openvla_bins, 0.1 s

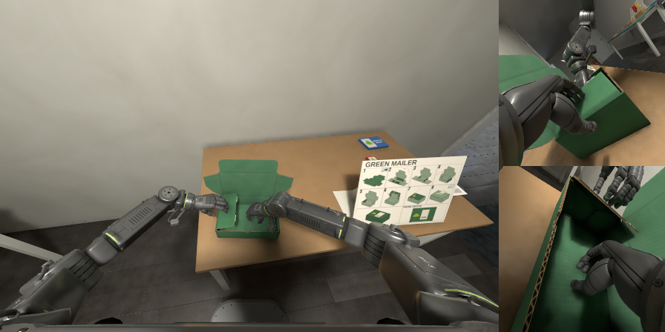R 26 238 728, 5 70 71, -91 -27 32, 22, tips 12 22 104, 18 57 105, 4 57 105, -10 57 102, -24 58 92. L -120 189 672, 50 57 65, -86 38 34, 50, tips 13 -8 104, 18 -71 105, 3 -69 105, -10 -71 102, -23 -72 91. Base. Head 0 47. Camera 710, 0 -68 -73

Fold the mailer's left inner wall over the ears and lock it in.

128 128 128 128 128 128 95 128 128 128 128 128 128 128 128 128 128 128 128 128 128 128 128 128 128 128 127 129 161 128 128 128 128 128 128 128 128 128 128 128 128 128 128 128 128 128 128 128 128
